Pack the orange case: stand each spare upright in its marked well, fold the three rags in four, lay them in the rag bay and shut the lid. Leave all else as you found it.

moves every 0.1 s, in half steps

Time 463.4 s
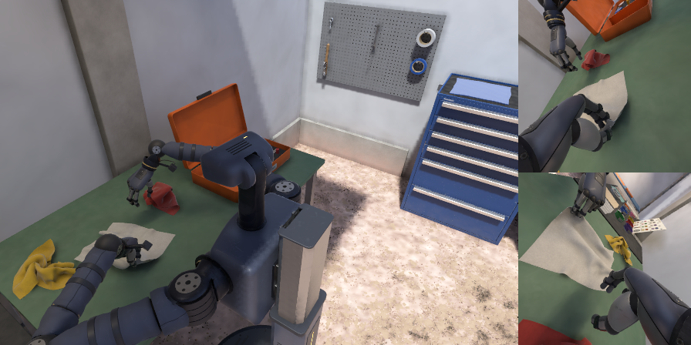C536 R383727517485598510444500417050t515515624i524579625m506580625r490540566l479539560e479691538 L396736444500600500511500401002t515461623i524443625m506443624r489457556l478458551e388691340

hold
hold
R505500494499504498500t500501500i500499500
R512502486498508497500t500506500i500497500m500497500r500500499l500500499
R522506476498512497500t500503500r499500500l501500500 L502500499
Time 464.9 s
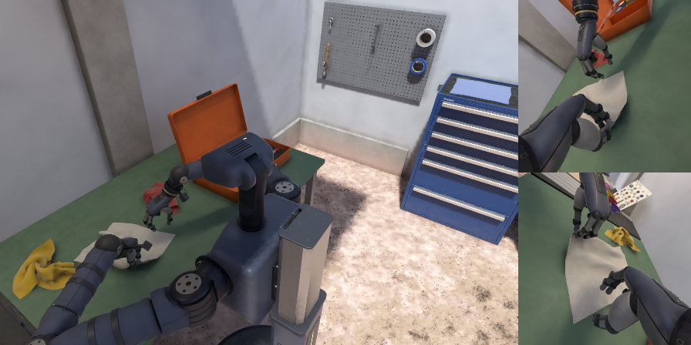C536 R407736490499600501412500452042t515518624i524575625m506576625r491540566l479539560e495692546 L396736444500600500511500401002t515461623i524443625m506443624r489457556l478458551e388690340

R521542484499502498500
R513534490
R508528494
R504524499
R503522500
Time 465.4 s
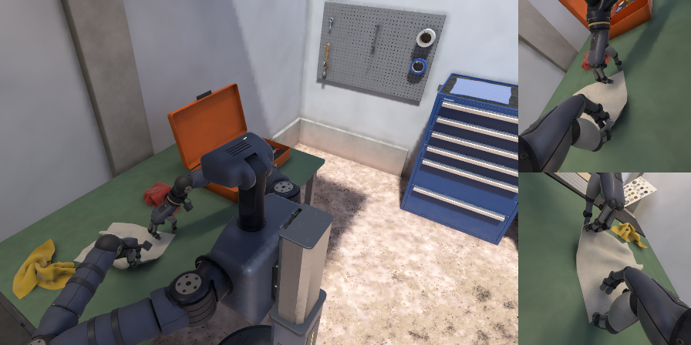C536 R411746487500600500412500453042t515518624i524575625m506576625r491540566l479539560e497696546 L396736444500600500511500401002t515461623i524443625m506443624r489457556l478458551e388690340

R500520500
R500516500
hold
hold
R500502500
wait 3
Rt500504500i500496500m500496500
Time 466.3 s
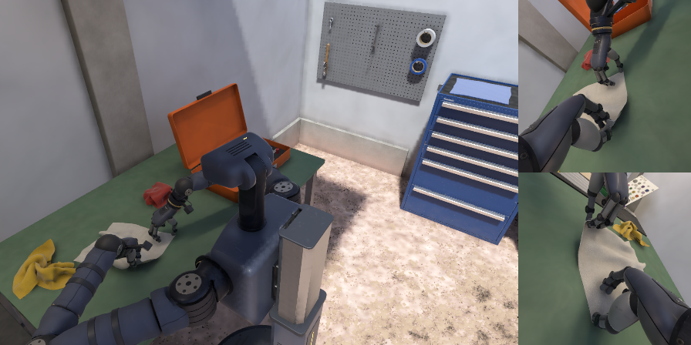C536 R411748487500600500412500453042t515518624i524575625m506575625r491540566l479539560e497698546 L396736444500600500511500401002t515461623i524443625m506443624r489457556l478458551e388690340

hold
Rt500504500i500496500m500496500
Rt500504500i500496500m500496500
Ri500496500m500496500
Rt500504500i500496500m500496500
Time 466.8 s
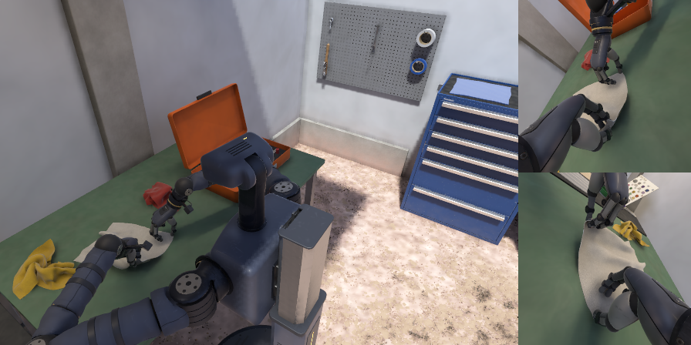C536 R411748487500600500412500453030t515523624i524568625m506568625r491540566l479539560e497698546 L396736444500600500511500401002t515461623i524443625m506443624r489457556l478458551e388690340

Rt500504500
Rt500499500i500501500m501500500
Rt500504500i500498500m500498500l500500499
Rt501509498i499495499m500496499r500500497l500500497
Rt501510498l501500497
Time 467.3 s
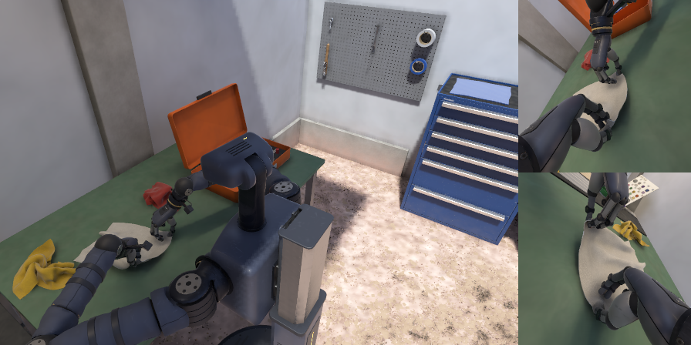C536 R411748487500600500412500453019t516530623i523564625m506564624r491540564l479539558e497698546 L396736444500600500511500401002t515461623i524443625m506443624r489457556l478458551e388690340

Rt501508498i500496499m500496499r500500497l501501497
Rt500503500r500500497l501501497
Rt499500500
Rt499498501i500500501m500500501r499500497l500500498
Rt499497501r499501498l500501499
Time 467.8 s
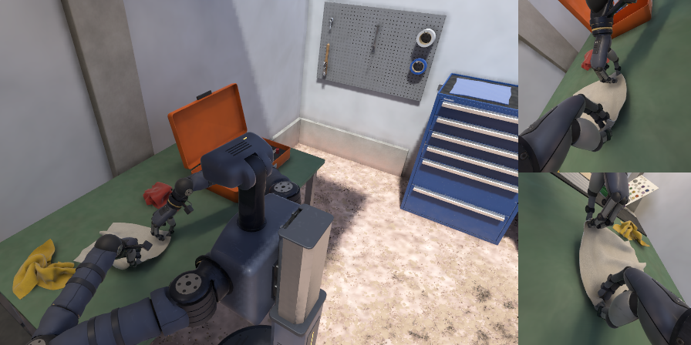C536 R411748487500600500412500453013t515534623i523562625m506562624r490540560l479540554e497698546 L396736444500600500511500401002t515461623i524443625m506443624r489457556l478458551e388690340

Rr499501499
Rr500501501l500500501
Ri500499500m500499500r500500503l500499502
Rt500504499i500497499m500497499r500500502
Rt501507499i500496499m500496499r500501498l500500499
Rl501501498
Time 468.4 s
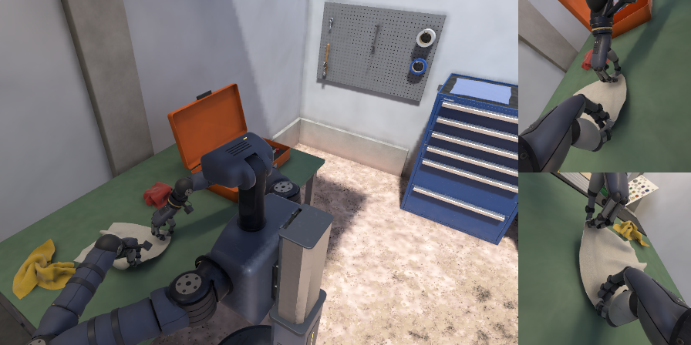C536 R411749487500600500412500453007t516537623i523558624m506558624r490541560l478540554e497698546 L396736444500600500511500401002t515461623i524443625m506443624r489457556l478458551e388690340

Rt500504499i500497500m500498500l501501498
Rt500503499m500498500r500501497l500501498
Rt500503499i499497499m500498499
Rm500498499l500501498
Rt500502500
Ri500499500
Rm500499500
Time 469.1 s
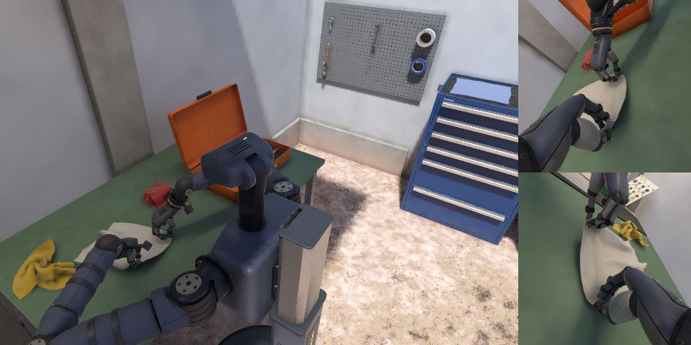C536 R411748487500600500412500453000t516541622i523555624m506555623r490542556l478542551e497698546 L396736444500600500511500401002t515461623i524443625m506443624r489457556l478458551e388690340

Ri500498500
R500502500t500502500
Ri500498500m500499500
Ri500498500m500498500
Rt500503499i500497500
Rm500498500
R501498502t500504499m500497500 L500496500
R503488500498502501500i499497499 L497490500503498500500
R506474501498506504500t500505499 L495480496506498501500
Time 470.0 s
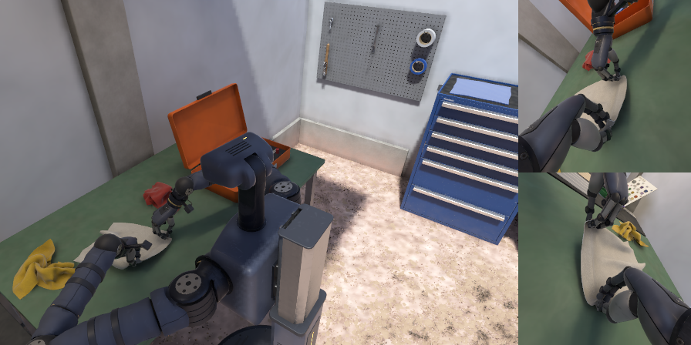C536 R411747487499600499411499454000t516541623i523554625m506553624r490542556l478542551e497698546 L396735444500600501511501401002t515461623i524443625m506443624r489457556l478458551e388690340

R508456501496508508500i499496499m500497499 L492466493508498501500
R511442501496508511500 L491456492511496501500
R512436503496510511500t500506498 L490450493514496502500
R514434502496510511500i500497499m499496498e525470509 L490446493515496503500
R513432500496510511500 L490444493514496502500
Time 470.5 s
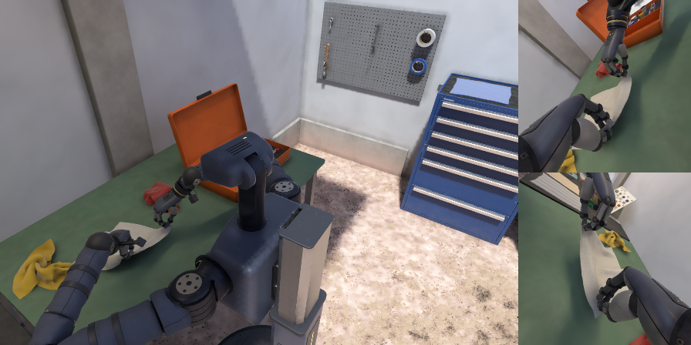C536 R414731488489599496408489462000t516542623i523551624m506553625r490542556l478542551e503693549 L393722442498599513514513402002t515461623i524443625m506443624r489457556l478458551e391687333

R513430500496510511500 L491442495513496500500m500504499
R513434500496508508500 L494442495511496501500
R510432500496508508500 L496444498510498503500
R510434500496508508500 L497444500508498501500i499504499
R512432499497508510500 L497442500508498501500
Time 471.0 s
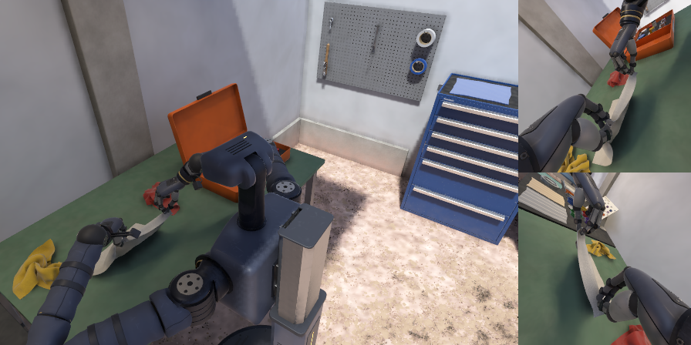C536 R416713488480598494407479470000t515542623i523551624m506553624r490542556l478542551e508687550 L391707442496597522517523404002t515461623i524443625m506444625r489457556l478458551e393684330

R512432499499508508500 L499442498508498501500
R512432499499508508500 L499442498507498502500t501493498
R510434500497508510500e511468501 L499442498507498502500e503480500
R510434500496506508500 L497444500508500501500
R512434499496506508500 L497448500507500500500i499504499
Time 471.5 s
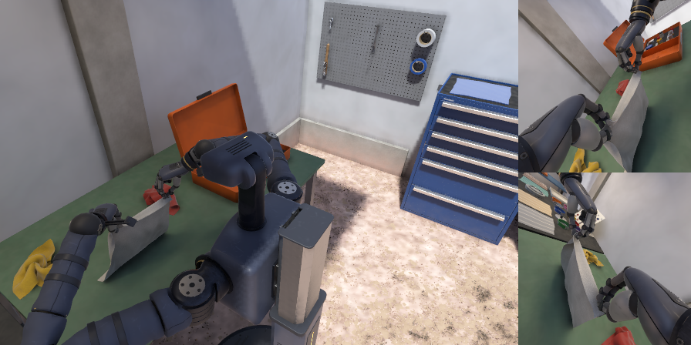C536 R419695487472596493407471477000t515542623i523551624m506553624r490542556l478542551e511679550 L391692442494595530517530406002t515461623i524444625m506444625r489457556l478458551e394680329

R510440500498508507500 L499454498506498501500
R508450501499506506500 L500460500506498501500
R507458500499504506500 L500470500m500505498
R504472499498504504500r500501499 L500478500503500500500i499504498
R502482499 L498486501
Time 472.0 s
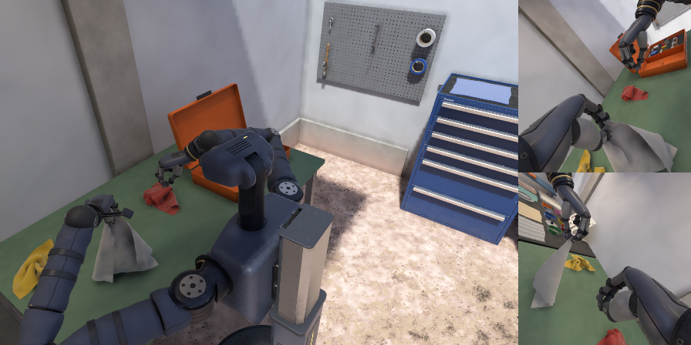C536 R421683487467594493408466482000t515543623i523551624m506551624r490543556l478542551e512674550 L391683442494594533518534408002t515461623i523444625m507444625r489457556l478458551e393678330

R502492499 Lt501492498
L500500500
hold
Rt501503499i500499500m500499500
Rt500499500i500501500m500501500r499500501l500499501
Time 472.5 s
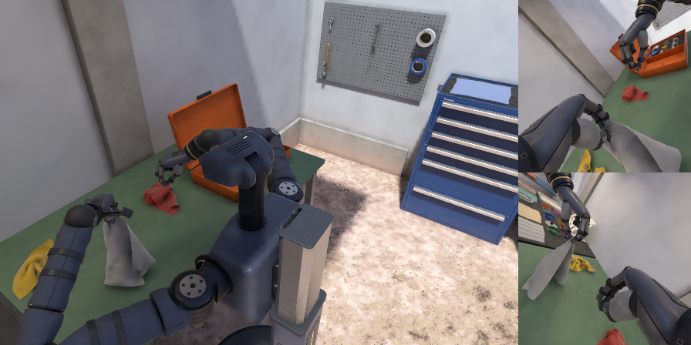C536 R421683487467594493408466482000t515543623i524552625m506551624r490543556l478542551e512674550 L390683442494594533518534408002t515461624i523444625m507444625r489457556l478458551e393678330

Rr500499502l500499502 Li499505499
Rr500499503l501499503
Rt501501500i500499500m500499500r500499503
Rt501506498i499497499m500497499r500500501 Lt501491497
Rt500500502i500498501m501498502r500498507l500498506 Lm499505498
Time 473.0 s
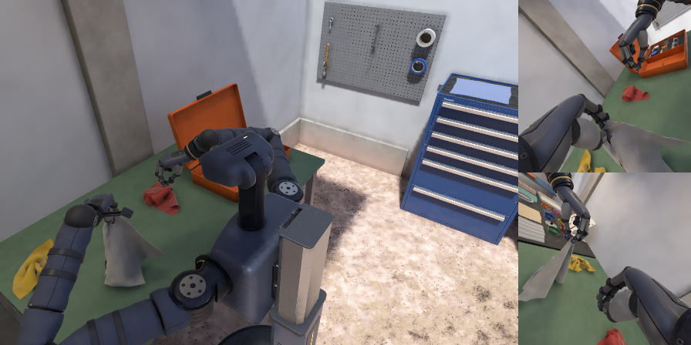C536 R421683487467594493408466482000t515543623i523552625m506551624r490542560l479541554e512674550 L390683442494594533518534408002t515461624i523444625m507444625r489457556l478458551e393678330

Rt500500502
Rt500501501m500499501
Rt500504499i500497499m500498499r500500501
Rr500500499l500501499
Rr500501498
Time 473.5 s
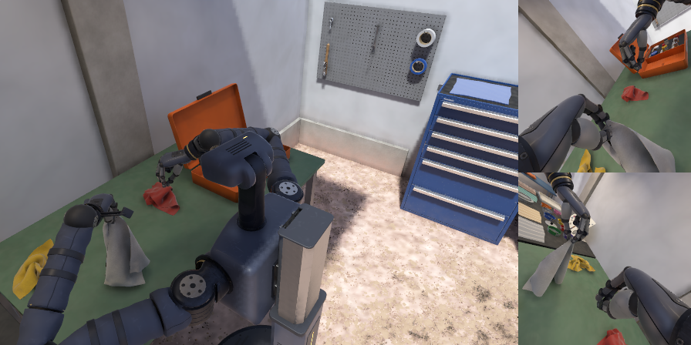C536 R421683487467594493408466482000t515542625i524551626m507551626r490540565l478539559e512674550 L390683442494594533518534408002t514461624i523444625m506445625r489457556l478458551e393678330

Ri499498499l501500498
hold
Rr500500499
Rl500500499
Rr500500499
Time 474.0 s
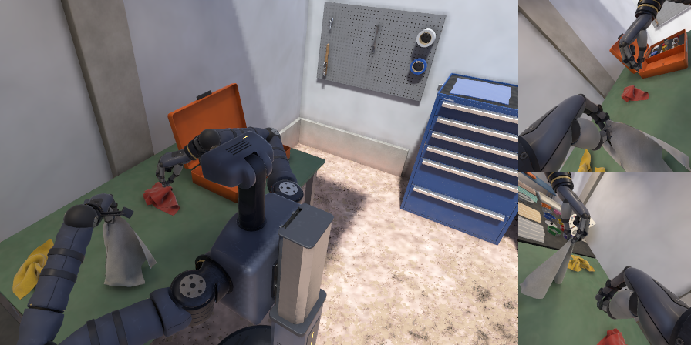C536 R421683487467594493408466482000t515542625i524551625m507551626r490541563l479539557e512674550 L390683442494594533518534408002t514461624i523444625m506445625r489457556l478458551e393678330

hold
hold
hold
hold
hold
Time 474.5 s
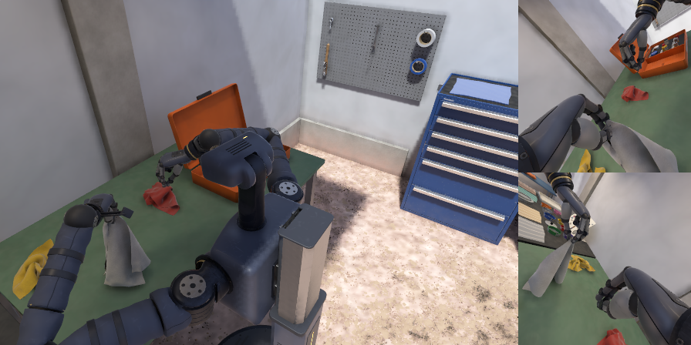C536 R421683487467594493408466482000t515542625i524551625m507551626r490541563l479539557e512674550 L390683442494594533518534408002t514461624i523444625m506445625r489457556l478458551e393678330

hold
hold
Rr500500499
hold
hold
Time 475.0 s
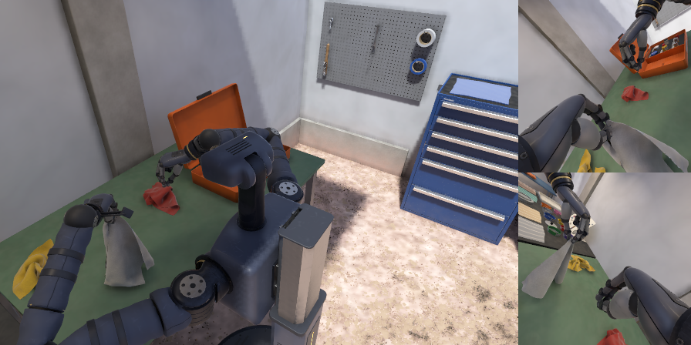C536 R421683487467594493408466482000t515542625i524551625m507551626r490541562l479539557e512674550 L390683442494594533518534408002t514461624i523444625m506445625r489457556l478458551e393678330

hold
hold
hold
hold
hold
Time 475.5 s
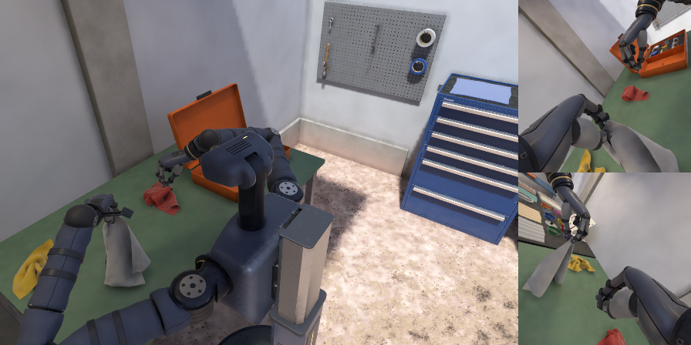C536 R421683487467594493408466482000t515542625i524551625m507551626r490541562l479539557e512674550 L390683442494594533518534408002t514461624i523444625m506445625r489457556l478458551e393678330

hold
hold
hold
hold
hold
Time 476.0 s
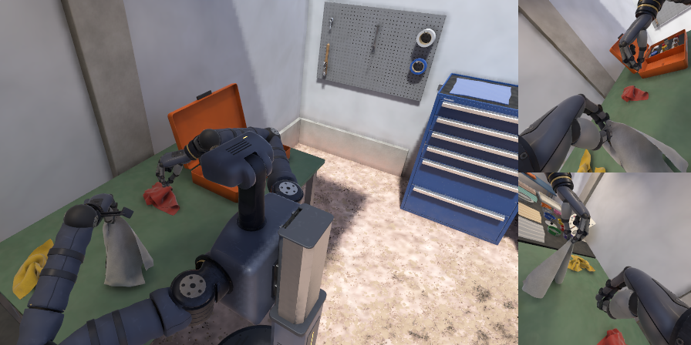C536 R421683487467594493408466482000t515542625i524551625m507551626r490541562l479539557e512674550 L390683442494594533518534408002t514461624i523444625m506445625r489457556l478458551e393678330

hold
hold
hold
hold
hold
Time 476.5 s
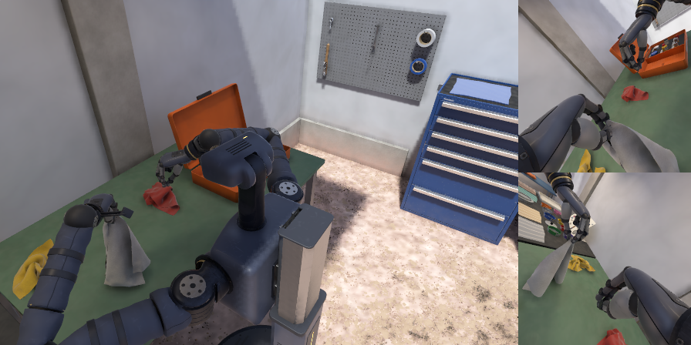C536 R421683487467594493408466482000t515542625i524551625m507551626r490541562l479539557e512674550 L390683442494594533518534408002t514461624i523444625m506445625r489457556l478458551e393678330

hold
hold
hold
hold
hold
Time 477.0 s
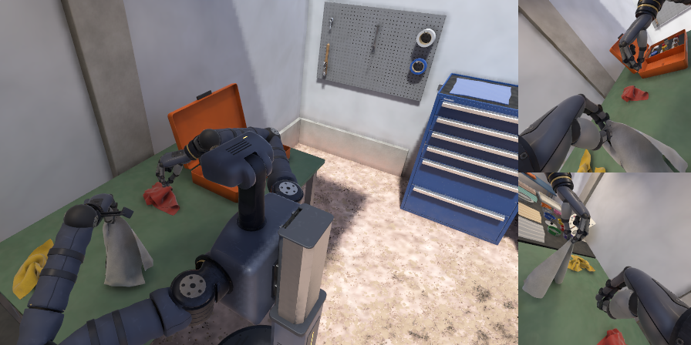C536 R421683487467594493408466482000t515542625i524551625m507551626r490541562l479539557e512674550 L390683442494594533518534408002t514461624i523444625m506445625r489457556l478458551e393678330

hold
hold
hold
hold
hold
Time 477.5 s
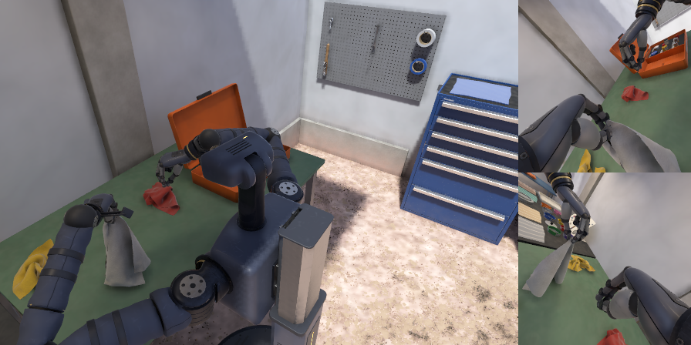C536 R421683487467594493408466482000t515542625i524551625m507551626r490541562l479539557e512674550 L390683442494594533518534408002t514461624i523444625m506445625r489457556l478458551e393678330

hold
hold
hold
hold
hold
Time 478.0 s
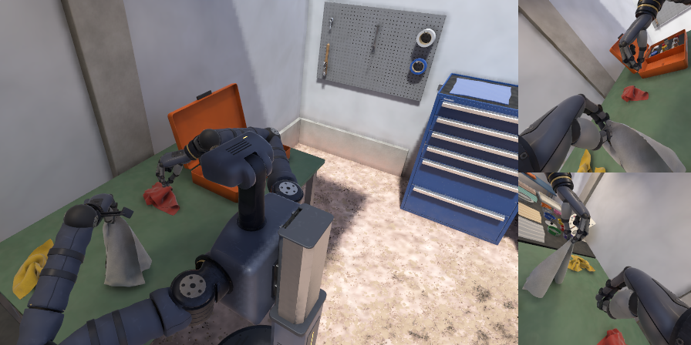C536 R421683487467594493408466482000t515542625i524551625m507551626r490541562l479539557e512674550 L390683442494594533518534408002t514461624i523444625m506445625r489457556l478458551e393678330

hold
hold
hold
hold
hold
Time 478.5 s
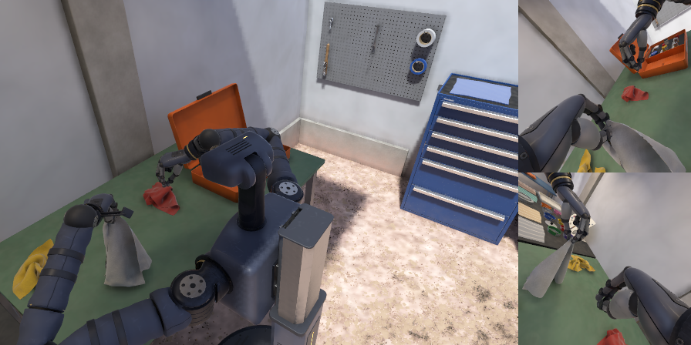C536 R421683487467594493408466482000t515542625i524551625m507551626r490541562l479539557e512674550 L390683442494594533518534408002t514461624i523444625m506445625r489457556l478458551e393678330

hold
hold
hold
hold
hold
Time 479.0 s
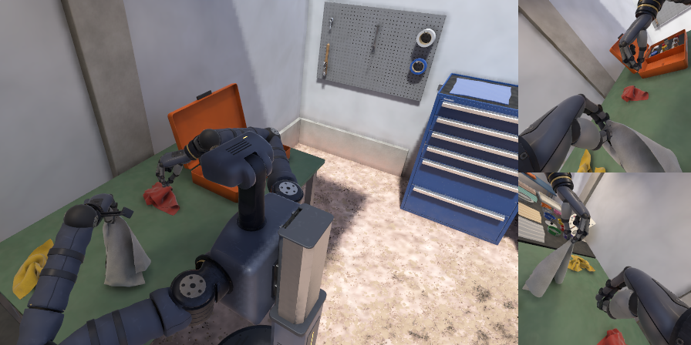C536 R421683487467594493408466482000t515542625i524551625m507551626r490541562l479539557e512674550 L390683442494594533518534408002t514461624i523444625m506445625r489457556l478458551e393678330

hold
hold
hold
hold
hold
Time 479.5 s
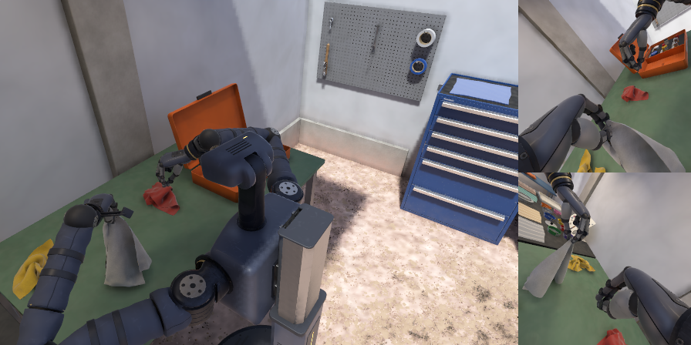C536 R421683487467594493408466482000t515542625i524551625m507551626r490541562l479539557e512674550 L390683442494594533518534408002t514461624i523444625m506445625r489457556l478458551e393678330

hold
hold
hold
hold
hold
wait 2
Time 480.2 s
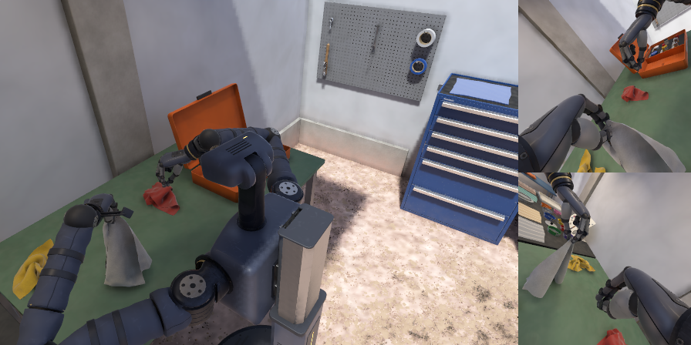C536 R421683487467594493408466482000t515542625i524551625m507551626r490541562l479539557e512674550 L390683442494594533518534408002t514461624i523444625m506445625r489457556l478458551e393678330

hold
hold
hold
hold
hold
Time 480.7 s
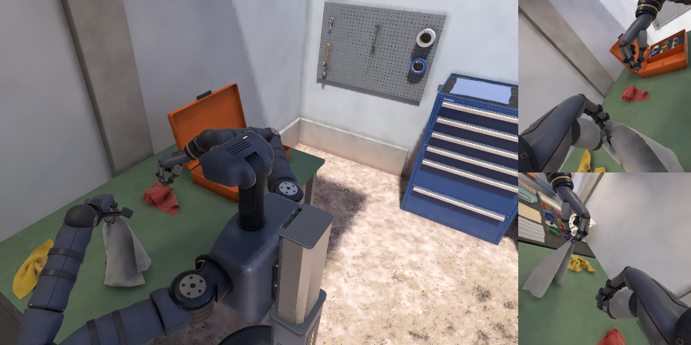C536 R421683487467594493408466482000t515542625i524551625m507551626r490541562l479539557e512674550 L390683442494594533518534408002t514461624i523444625m506445625r489457556l478458551e393678330

hold
hold
hold
hold
hold
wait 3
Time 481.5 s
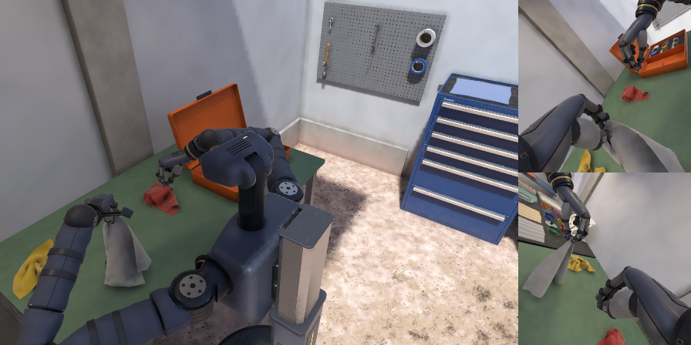C536 R421683487467594493408466482000t515542625i524551625m507551626r490541562l479539557e512674550 L390683442494594533518534408002t514461624i523444625m506445625r489457556l478458551e393678330

hold
hold
hold
hold
hold
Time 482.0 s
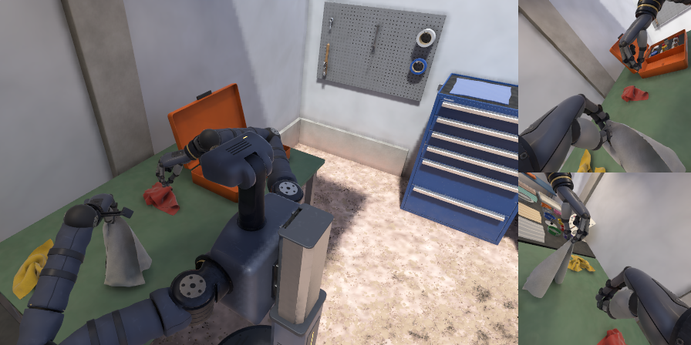C536 R421683487467594493408466482000t515542625i524551625m507551626r490541562l479539557e512674550 L390683442494594533518534408002t514461624i523444625m506445625r489457556l478458551e393678330

hold
hold
hold
hold
hold
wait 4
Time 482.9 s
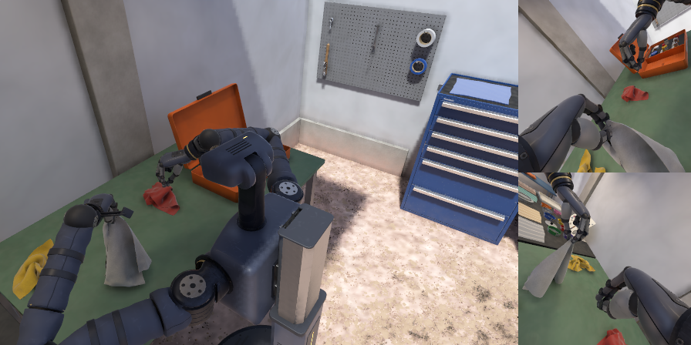C536 R421683487467594493408466482000t515542625i524551625m507551626r490541562l479539557e512674550 L390683442494594533518534408002t514461624i523444625m506445625r489457556l478458551e393678330

hold
hold
hold
hold
hold
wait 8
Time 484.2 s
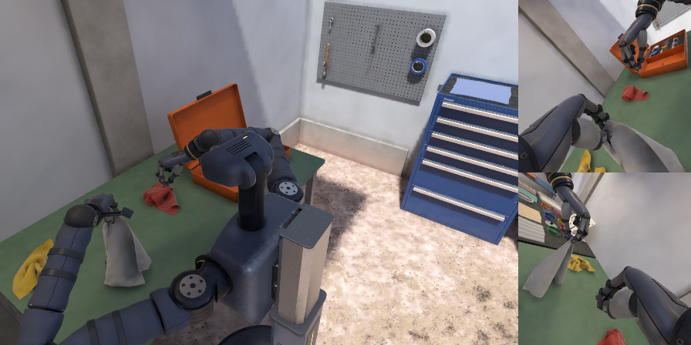C536 R421683487467594493408466482000t515542625i524551625m507551626r490541562l479539557e512674550 L390683442494594533518534408002t514461624i523444625m506445625r489457556l478458551e393678330

hold
hold
hold
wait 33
R501502502 L500500503500496500500
R504504505t500497500i500504501m500505500r500500501 L498500504501492502500
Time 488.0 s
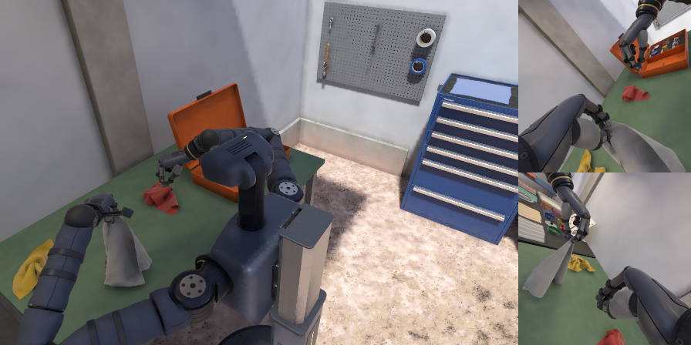C536 R421683487467594493408466482000t515542625i524551625m507551626r490541562l479539557e512674550 L390683442493594533519534408002t514461624i523444625m506445625r489457556l478458551e393678331

R506506508502500499500t500484500i501514501m501516500r500500502l500500502 L499502508501486502500
R510508510500500497500t500476500i501521500m500519500 L499504511500482500500
R511512511501500494500i500519500m499519500r500500502 L497504512500480500500
R513514513501500494500i499513499r500500502l500500502 L495504514500478500500
R514516515501500494500 L497504515500476500500t502491497
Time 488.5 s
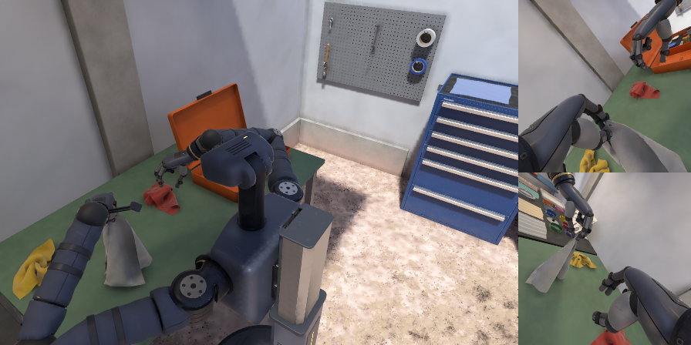C536 R423686490470595494407469482041t515519625i524574626m506574626r490541565l478539559e515675551 L389684445488594532534534412002t514461624i523444625m506445625r489457556l478458551e391676334

R516516518501500494500 L498504514500476500500
R519516518502500493500 L498504514501476502500
R519518518502500493500 L495506514501476502500
R519520518502500493500 L495508516500478500500e489482531
R517520519502500493500 L495510519500478500500
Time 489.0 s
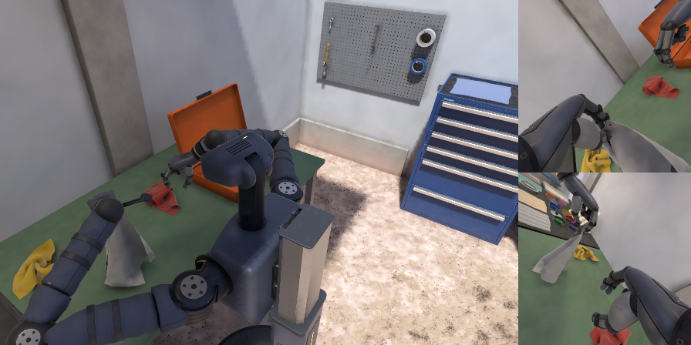C536 R428691495475597496405475481044t515518624i524577625m506576626r490541566l478539560e521678551 L388686449481594529552534422002t514461624i523444625m506445625r489457556l478458551e388673341

R517518519501500494500 L489520531500482500500
R516520518500500493500 L485532542497488500500
R515522516501500492500 L482540549496492498500
R512524516501500492500 L481542550
R507528512502500493500 L479542549499498498500
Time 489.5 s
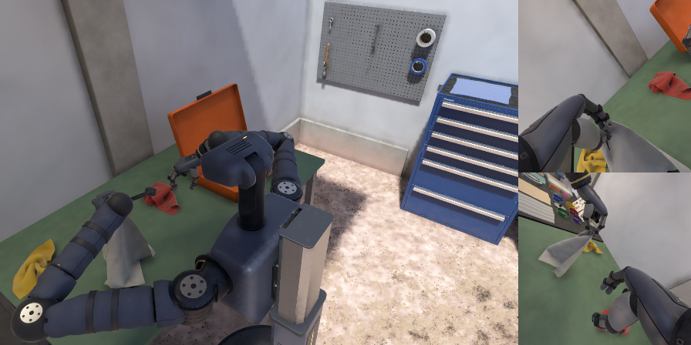C536 R433696500482598496404482481044t515518624i524577625m506576626r490541566l478539560e526680551 L384694460479595525560532427002t514461624i523444625m506445625r489457556l478458551e383674354

R503530508502500493500 L481542547499498498500
R499532506501500494500e502502499 L482542549
R495532504501500494500 L482542549500498500500
R494530502501500494500 L482542549499496498500
R494532499501500494500 L481542550e494514545
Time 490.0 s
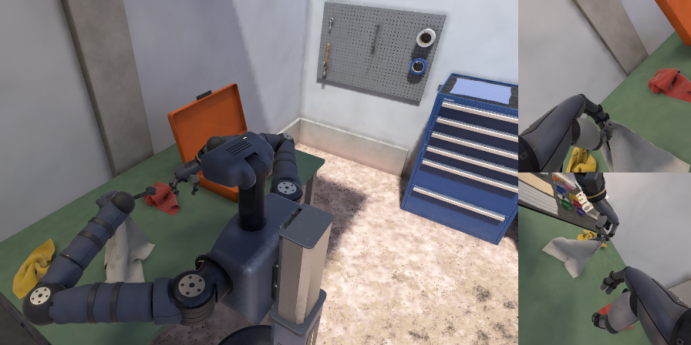C536 R433705501488599497403487481044t515518624i524577625m506576626r490541566l478539560e526681551 L379705473480595523563530428002t514461624i523444625m506445625r489457556l478458551e381679367

R493532500502500496500 L479542549499498498500e497510545
R493532500502500496500 L481540547
R493532500501500494500 L482540549499498498500
R494532499501500494500 L482542549
R494532499501500494500 L482542549500498500500
